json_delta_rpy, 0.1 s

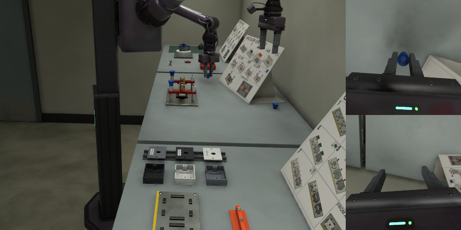R 494 -349 1155, 0 0 -100, -7 100 0, 79. L 478 266 895, 0 0 -100, 98 20 0, 24. Base. Camera -189 -1571 1390, 23 91 -36, 97 -24 2

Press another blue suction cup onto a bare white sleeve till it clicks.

{"right": {"position": {"x": -0.3, "y": 0.0, "z": 0.2}}, "left": {"position": {"x": -1.0, "y": -2.2, "z": 8.7}}}
